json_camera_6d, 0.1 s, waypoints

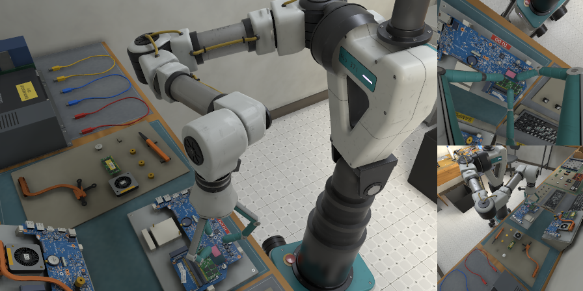R -8 208 740, 0 74 67, 53 57 -63, 32, tips 0 -21 167, 19 11 167, -21 13 169. Base. Camera 694, 0 -74 -68
{"arm": {"position": [-0.008, 0.208, 0.740], "rotation": [0.850, -0.355, 0.389, 0.527, 0.570, -0.631], "gripper": 0.032, "thumb": [0.000, -0.021, 0.167], "index": [0.019, 0.011, 0.167], "middle": [-0.021, 0.013, 0.169]}, "base": [0.000, 0.000, 0.000]}

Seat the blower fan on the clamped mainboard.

{"arm": {"position": [-0.008, 0.191, 0.723], "rotation": [0.850, -0.357, 0.388, 0.527, 0.570, -0.630], "gripper": 0.030, "thumb": [0.000, -0.020, 0.167], "index": [0.020, 0.011, 0.168], "middle": [-0.019, 0.011, 0.167]}, "base": [0.000, 0.000, 0.000]}
